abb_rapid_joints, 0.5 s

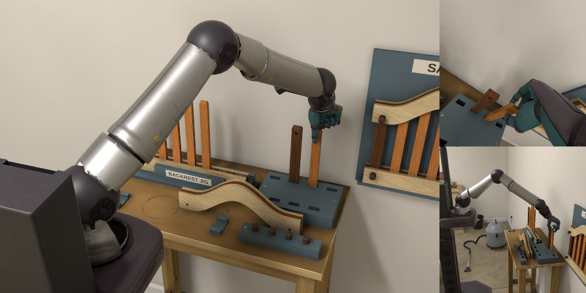R joints 30 57 -3 62 38 32 -55, 689 -298 1011, 0 1 -100, 100 -4 0, 11, tips 15 29 124, 15 65 125, 6 44 74, -10 40 66, -21 40 59. Torso joints 783. Base. Camera -539 -475 1761, 79 29 -54, 34 -94 -2
MoveAbsJ [29.6,56.9,-3.0,62.4,37.7,32.4,-55.0], vmax, fine, tool0;
g_MoveTo 10.6;
Set_thumb [15.1,28.5,124.0];
Set_index [15.5,64.7,125.4];
Set_middle [6.4,43.6,74.3];
Set_ring [-10.0,39.8,65.7];
Set_little [-21.2,39.5,59.5];
Set_torso [783.4];
Set_base [0.0,0.0,0.0];

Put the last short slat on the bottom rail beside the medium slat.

MoveAbsJ [29.7,57.2,-2.8,62.3,37.7,32.3,-55.1], vmax, fine, tool0;
g_MoveTo 1.2;
Set_thumb [15.2,33.9,124.0];
Set_index [16.6,55.2,125.5];
Set_middle [6.3,44.0,73.7];
Set_ring [-10.0,39.7,65.7];
Set_little [-20.9,39.5,59.5];
Set_base [0.2,-0.1,0.0];
